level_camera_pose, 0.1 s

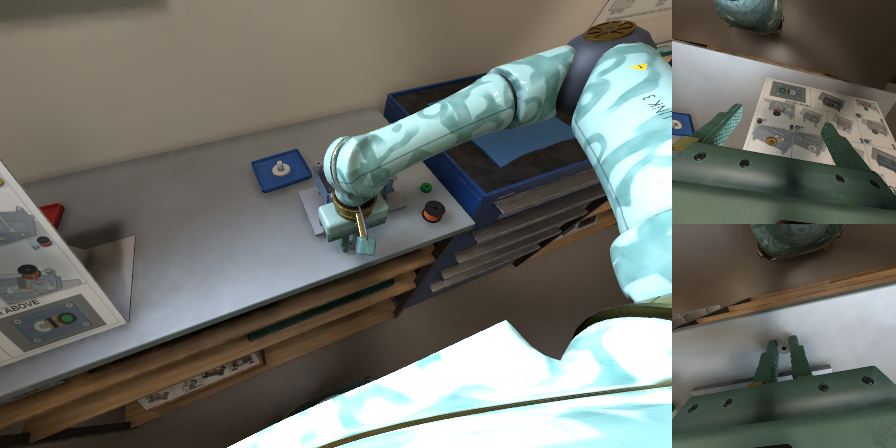R 29 445 261, 0 100 -1, -93 0 -38, 17. L -422 173 88, 1 100 0, -94 1 -35, 110. Base. Head -21 55. Camera 1278, 0 82 57, 100 0 0
R507611315500600499407500462017 L394543272501600500406501465110 B500500500 E500500

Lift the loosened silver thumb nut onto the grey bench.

R507611315500600500407500462032
